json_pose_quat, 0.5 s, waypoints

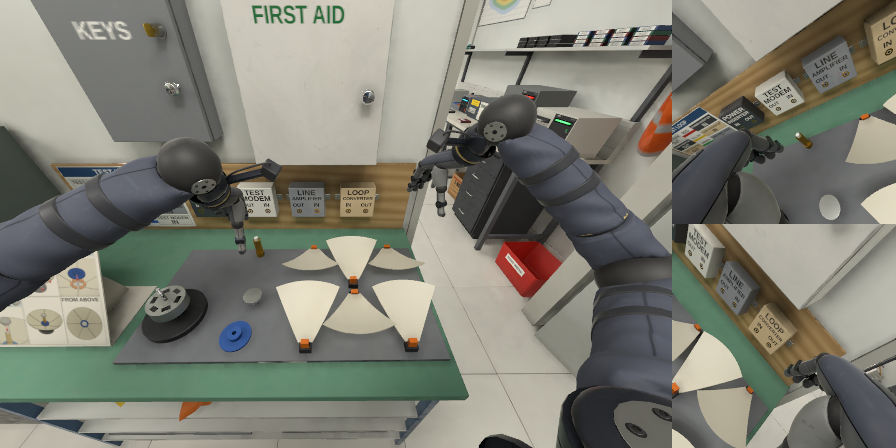R 514 -369 1190, 0 0 -100, 100 0 0, 96, tips 15 -12 123, 21 106 124, 4 106 125, -13 107 122, -28 104 102. L 565 59 1153, 0 0 -100, -100 0 0, 96, tips 15 12 123, 21 -106 124, 4 -106 125, -13 -107 122, -28 -104 102. Base. Camera 133 -25 1469, 76 -24 -61, -30 -95 0
{"right": {"position": [0.514, -0.369, 1.190], "rotation": [0.000, -0.707, -0.707, 0.001], "gripper": 0.096, "thumb": [0.015, -0.012, 0.123], "index": [0.021, 0.106, 0.124], "middle": [0.004, 0.106, 0.125], "ring": [-0.013, 0.107, 0.122], "little": [-0.028, 0.104, 0.102]}, "left": {"position": [0.565, 0.059, 1.153], "rotation": [0.001, 0.707, -0.707, 0.000], "gripper": 0.096, "thumb": [0.015, 0.012, 0.123], "index": [0.021, -0.106, 0.124], "middle": [0.004, -0.106, 0.125], "ring": [-0.013, -0.107, 0.122], "little": [-0.028, -0.104, 0.102]}, "base": [0.000, 0.000, 0.000]}

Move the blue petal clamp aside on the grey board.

{"right": {"position": [0.512, -0.371, 1.190], "rotation": [0.000, -0.707, -0.707, 0.000]}, "left": {"position": [0.564, 0.057, 1.153], "rotation": [0.000, 0.707, -0.707, 0.000]}, "base": [0.000, 0.000, 0.128]}
